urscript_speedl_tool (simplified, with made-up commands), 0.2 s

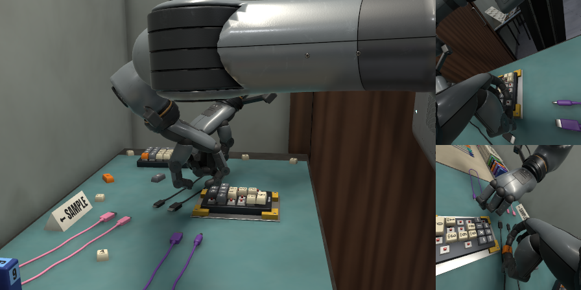R -19 290 906, -1 100 -1, -83 -1 -55, 4, tips 17 31 107, 25 59 109, 6 44 67, -13 41 60. L -37 290 778, -1 100 0, -92 -1 -38, 9, tips 17 -28 107, 26 -64 109, 6 -44 75, -13 -40 66. Camera 348, 0 26 97, 100 0 0

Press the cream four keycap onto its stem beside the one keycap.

right: speedl(in_tool([0.158, 0.113, 0.003, 0.00, 0.01, -1.26]), a=5)
right: rq_move(255)
right: set_thumb([0.000, 0.000, 0.000])
right: set_index([0.000, 0.000, 0.000])
right: set_middle([0.000, 0.000, 0.000])
right: set_ring([0.000, 0.000, 0.000])
left: speedl(in_tool([0.062, 0.149, 0.004, -0.01, 0.01, -1.22]), a=5)
left: rq_move(230)
left: set_thumb([0.000, 0.000, 0.000])
left: set_index([0.000, 0.000, 0.000])
left: set_middle([0.000, 0.000, 0.000])
left: set_ring([0.000, 0.000, 0.000])
